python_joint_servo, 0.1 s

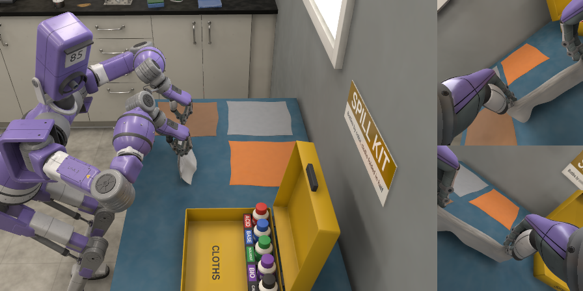R joints 127 40 -67 124 66 -103 75, 507 -94 933, 0 0 -100, 100 -1 0, 0, tips 15 44 123, 24 55 125, 6 55 124, -10 43 56. L joints 133 41 -74 123 -112 98 -103, 507 89 933, 0 1 -100, -100 0 0, 0, tips 14 -47 121, 23 -53 126, 3 -47 123, -12 -47 122. Torso joints 248. Base. Camera 623 -1212 1838, 1 78 -62, 100 -2 0
right.servo_j([2.217, 0.707, -1.163, 2.156, 1.144, -1.795, 1.307])
right.gripper.move(0.000)
right.move_thumb(0.015, 0.044, 0.123)
right.move_index(0.024, 0.055, 0.125)
right.move_middle(0.006, 0.055, 0.124)
right.move_ring(-0.010, 0.043, 0.056)
left.servo_j([2.325, 0.717, -1.290, 2.148, -1.953, 1.713, -1.800])
left.gripper.move(0.000)
left.move_thumb(0.014, -0.047, 0.121)
left.move_index(0.023, -0.053, 0.126)
left.move_middle(0.003, -0.047, 0.123)
left.move_ring(-0.012, -0.047, 0.122)
torso.move(0.248)
base.move(0.000, 0.000, 0.000)

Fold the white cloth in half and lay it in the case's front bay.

right.servo_j([2.286, 0.699, -1.170, 2.115, 1.198, -1.797, 1.292])
right.move_thumb(0.017, 0.060, 0.116)
right.move_index(0.022, 0.046, 0.121)
right.move_middle(0.006, 0.047, 0.120)
left.servo_j([2.364, 0.701, -1.265, 2.107, -1.912, 1.736, -1.827])
left.move_thumb(0.020, -0.072, 0.107)
left.move_index(0.018, -0.027, 0.114)
left.move_middle(0.005, -0.041, 0.120)
left.move_ring(-0.012, -0.048, 0.122)
